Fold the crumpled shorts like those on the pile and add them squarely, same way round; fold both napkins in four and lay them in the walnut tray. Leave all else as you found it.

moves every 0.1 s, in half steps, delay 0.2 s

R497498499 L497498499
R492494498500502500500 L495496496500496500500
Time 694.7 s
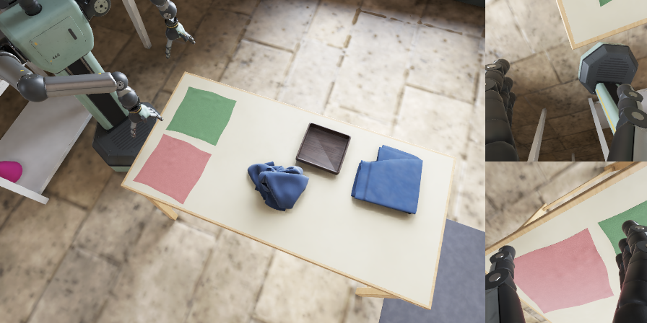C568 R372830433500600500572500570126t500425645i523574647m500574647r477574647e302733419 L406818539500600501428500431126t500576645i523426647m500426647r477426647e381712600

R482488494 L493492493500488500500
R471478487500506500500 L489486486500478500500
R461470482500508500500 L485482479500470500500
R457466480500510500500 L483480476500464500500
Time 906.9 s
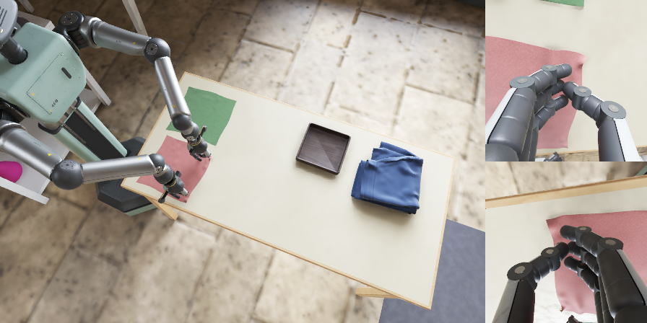C568 R416848355508600497410508542000t500495644i523502646m500509648r477503646e347739338 L439847401507600496590492458000t500505643i523497646m500491649r477498646e407739463

R469498514t500482501i500519502m500509499r500519501 L474498518501500502500t500520502i500486500m500487499r500486500
R462498519502502503500t500478501i500524501m500520500r500523501 L467498523502500503500t500522502i500476500m500482500r500475500
R460500520t500480501i500519500m500516500r500519500 L465500526502500503500t500521501m500484500r500480500
R459502518500502504500m500512500 L462502526502502503500t500513500i500486500m500489499r500486500
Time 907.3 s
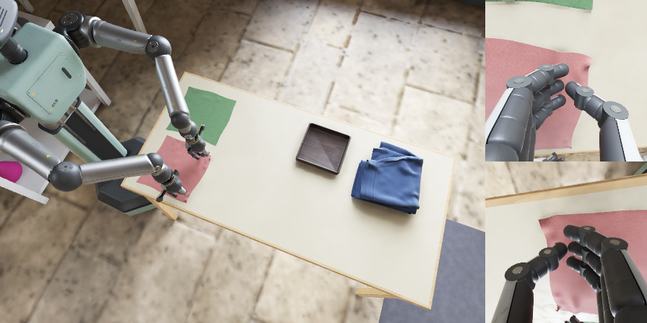C568 R412848357507600497410508542004t500489644i523510646m500511647r477509647e345739336 L435847403507600497590493458006t500511644i523492647m500488648r477492647e408739466

R459502518501502506500 L462502526503502505500
R460502520503500505500i500502500 L465502524t500503500
R460504520503500505500r500501500 L464506522502500503500t500501500m500499500
R462508519503502505500r500501500 L461508521503502505500
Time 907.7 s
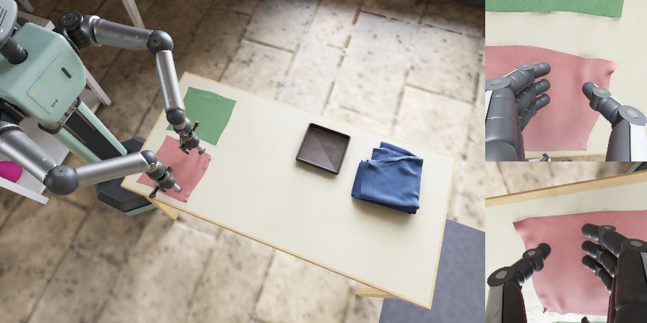C568 R404848361504600498410504544040t500471645i523528647m500528647r477528647e343738333 L428848408504600499590496457041t500530645i523472647m500472647r477472647e409738472

R466516517 L465516519
R470522512 L472522515
R477522509 L479522511
R485518507 L485518507
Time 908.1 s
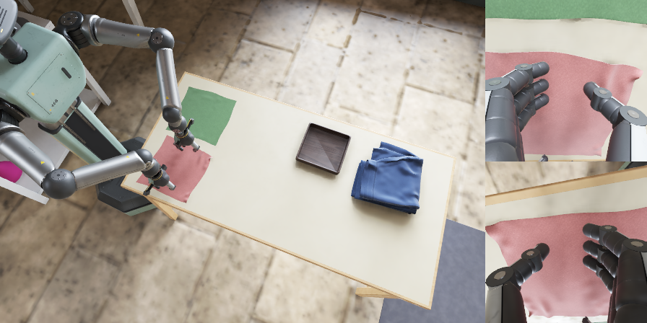C568 R396850365501600500410501544042t500470645i523528647m500529647r477529647e341740330 L420850413502600500590499456043t500531645i523471647m500471647r477471647e410739476

R490508504
L497502502
R498498501
hold
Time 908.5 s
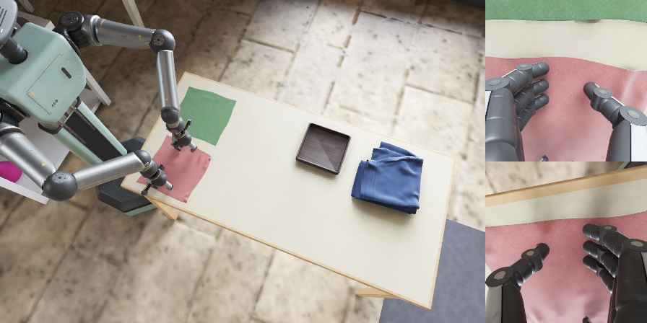C568 R392854366501600500410501544042t500470645i523528647m500529647r477529647e340742330 L417854415501600500590499456043t500531645i523471647m500471647r477471647e410742476

hold
R498502501 L498500501
R498504501 L498504501
R498506501 L498506501
R498506501 L498506501
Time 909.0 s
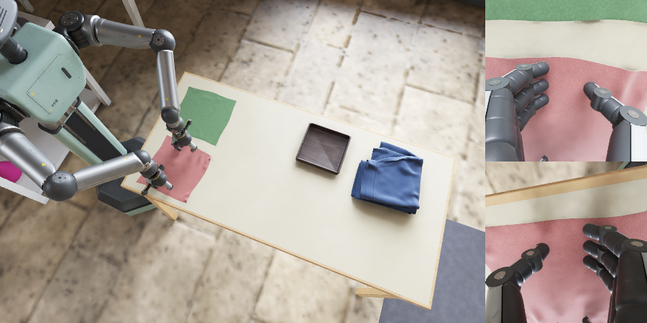C568 R393854366501600500410500544042t500470645i523528647m500529647r477529647e340743330 L417855415501600500590499456043t500531645i523471647m500471647r477471647e410742476

R497506499 L498506501
R497506499 L498506501
R498506501 L498506501
R498506501 L498506501
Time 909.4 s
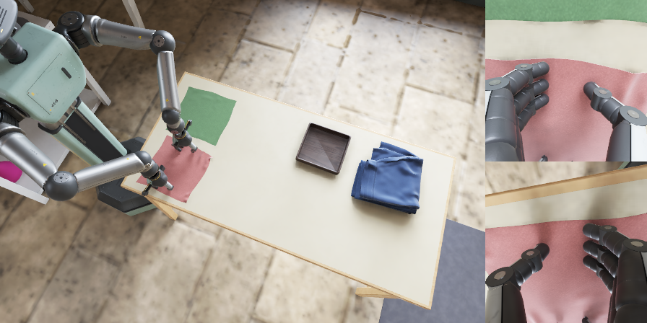C568 R392856366500600500410500544042t500470645i523528647m500529647r477529647e341744330 L417856415501600500590499456043t500531645i523471647m500471647r477471647e410743476

L498506501
Ri500501500
hold
L498506501
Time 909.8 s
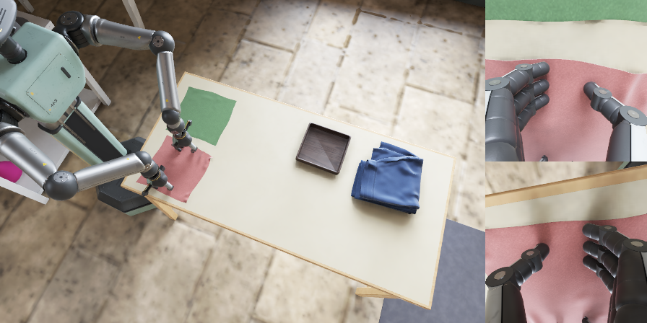C568 R392856366500600500410500544042t500470645i523528646m500529647r477529646e341744330 L417857415501600500590499456042t500531645i523472646m500471647r477471646e410743476

Ri500502501
Rt500500499
Li500499500
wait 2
Rm500501500
R498506501500500500500t500500501 L498506501500500500500i500498501
R498506501501500502500r500501501 L498506501501500502500r500499501
R498504501501500502500 L498506501501500502500
Rt500499500
